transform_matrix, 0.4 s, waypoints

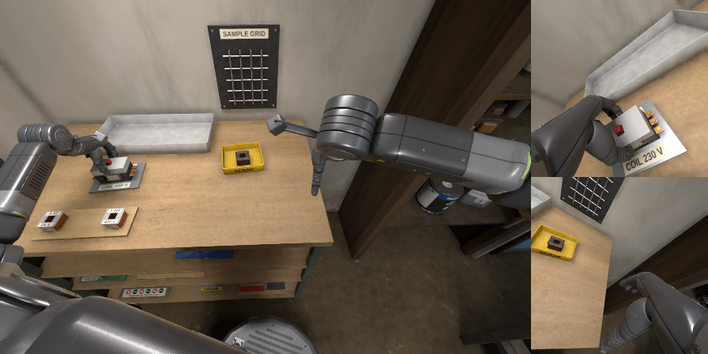R 437 10 220, 0 0 -100, 100 0 0, 96, tips 15 -12 123, 21 106 124, 4 106 125, -13 107 122, -28 104 102. L 408 684 71, 0 0 -100, -89 -46 0, 54, tips 15 -11 124, 25 -80 125, 7 -80 125, -10 -43 56, -22 -42 51. Base. Camera 71 27 591, 63 20 -75, 30 -95 0
right matrix: 0.001 1.000 -0.002 0.437 1.000 -0.001 -0.002 0.010 -0.002 -0.002 -1.000 0.220; gripper: 0.096; thumb: 0.015 -0.012 0.123; index: 0.021 0.106 0.124; middle: 0.004 0.106 0.125; ring: -0.013 0.107 0.122; little: -0.028 0.104 0.102
left matrix: 0.459 -0.888 -0.001 0.408 -0.888 -0.459 0.001 0.684 -0.001 0.001 -1.000 0.071; gripper: 0.054; thumb: 0.015 -0.011 0.124; index: 0.025 -0.080 0.125; middle: 0.007 -0.080 0.125; ring: -0.010 -0.043 0.056; little: -0.022 -0.042 0.051
base: 0.000 0.000 0.000

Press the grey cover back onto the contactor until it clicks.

right matrix: 0.001 1.000 -0.002 0.437 1.000 -0.001 -0.001 0.010 -0.001 -0.002 -1.000 0.220
left matrix: 0.459 -0.889 -0.003 0.406 -0.889 -0.459 0.000 0.682 -0.001 0.003 -1.000 0.107; gripper: 0.070; thumb: 0.015 -0.002 0.124; index: 0.023 -0.090 0.125; middle: 0.007 -0.091 0.125; ring: -0.010 -0.043 0.059; little: -0.021 -0.041 0.051
